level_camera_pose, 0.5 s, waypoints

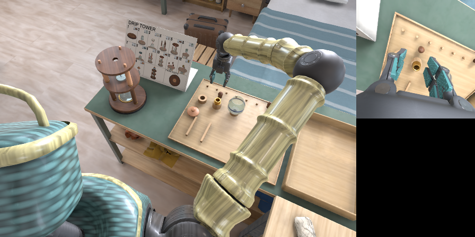R 186 912 824, -1 100 0, 93 1 -36, 54. Camera 1065, -2 84 55, 100 2 0
R547728456499600500593501464054

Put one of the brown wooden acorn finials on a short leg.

R552742456500600500590500457054
